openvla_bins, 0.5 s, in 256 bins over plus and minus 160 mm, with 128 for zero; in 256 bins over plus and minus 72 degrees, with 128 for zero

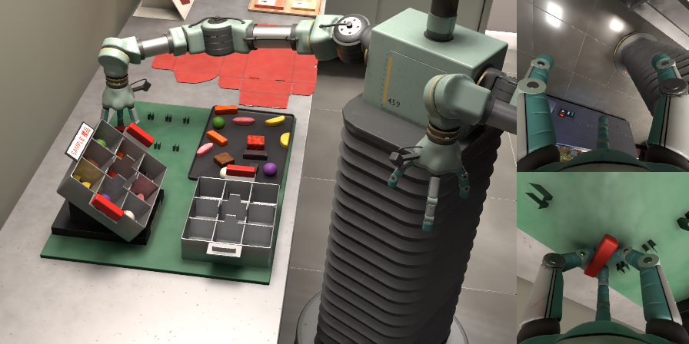R -386 -117 2206, -5 81 59, 12 59 -80, 25, tips 0 -22 146, 17 11 145, -17 11 145. L 335 55 1554, -4 81 59, -76 -41 51, 142, tips 0 82 147, 71 -41 147, -71 -41 147. Base. Camera 1259, 4 -81 -59

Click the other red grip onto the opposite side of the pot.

128 119 122 128 128 128 17 128 128 128 128 128 128 128 128 128 128 128 128 128 128 128 255 128 128 128 128 128 128 128 128 128 128 128 128
